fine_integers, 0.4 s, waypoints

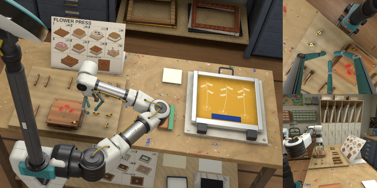R 477 -96 97, -1 1 -100, -12 99 1, 32, tips 0 -22 200, 19 11 200, -19 11 199. Base. Camera -651 -411 1695, 62 3 -78, 12 -99 6
47677,-9622,9677,1839,-31244,-92,3151,0,-2220,19951,1917,1109,19960,-1920,1101,19941,0,0,0

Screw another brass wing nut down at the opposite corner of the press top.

50035,-11536,6956,8590,-30182,60,3151,0,-2177,19948,1879,1071,19955,-1882,1090,19934,7,7,-2
